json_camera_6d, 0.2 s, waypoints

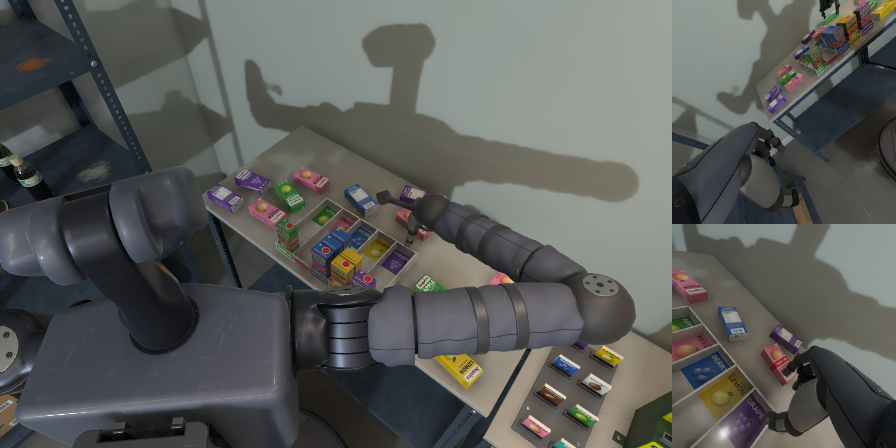R 186 16 1002, -12 61 78, 34 -72 61, 38, tips 15 11 124, 15 83 126, 6 44 74, -10 41 65, -21 38 59. L -565 46 876, 1 64 77, -69 56 -46, 37, tips 15 -11 124, 15 -83 125, 6 -43 74, -10 -40 66, -22 -39 59. Camera 877, -1 -64 -77
{"right": {"position": [0.186, 0.016, 1.002], "rotation": [-0.933, -0.338, 0.121, 0.339, -0.718, 0.608], "gripper": 0.038, "thumb": [0.015, 0.011, 0.124], "index": [0.015, 0.083, 0.126], "middle": [0.006, 0.044, 0.074], "ring": [-0.010, 0.041, 0.065], "little": [-0.021, 0.038, 0.059]}, "left": {"position": [-0.565, 0.046, 0.876], "rotation": [0.726, 0.524, -0.446, -0.688, 0.561, -0.461], "gripper": 0.037, "thumb": [0.015, -0.011, 0.124], "index": [0.015, -0.083, 0.125], "middle": [0.006, -0.043, 0.074], "ring": [-0.010, -0.040, 0.066], "little": [-0.022, -0.039, 0.059]}}

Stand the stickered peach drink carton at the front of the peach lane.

{"right": {"position": [0.232, -0.002, 1.064], "rotation": [-0.700, -0.552, 0.452, 0.714, -0.538, 0.449], "gripper": 0.038, "thumb": [0.015, 0.011, 0.124], "index": [0.014, 0.083, 0.125], "middle": [0.006, 0.044, 0.074], "ring": [-0.010, 0.041, 0.065], "little": [-0.021, 0.039, 0.059]}, "left": {"position": [-0.565, 0.046, 0.876], "rotation": [0.726, 0.523, -0.446, -0.687, 0.561, -0.461], "gripper": 0.037, "thumb": [0.014, -0.011, 0.124], "index": [0.015, -0.083, 0.125], "middle": [0.006, -0.044, 0.073], "ring": [-0.010, -0.041, 0.065], "little": [-0.021, -0.039, 0.058]}}
